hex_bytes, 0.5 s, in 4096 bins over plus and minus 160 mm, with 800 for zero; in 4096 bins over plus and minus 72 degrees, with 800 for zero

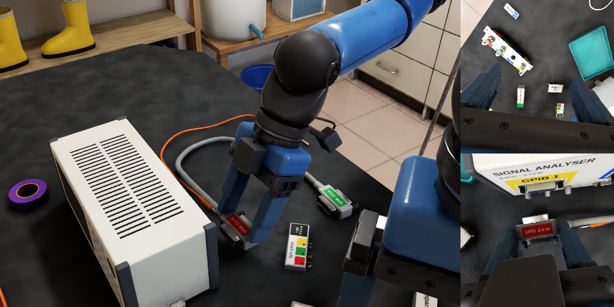R 7 457 457, -35 91 -24, -57 0 82, 59. L 118 272 155, -3 100 -1, -91 -2 41, 94. Camera 513, -1 61 80, 100 2 0

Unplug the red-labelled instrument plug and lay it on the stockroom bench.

7687D392C8227FC7A97AC802801800800800800000
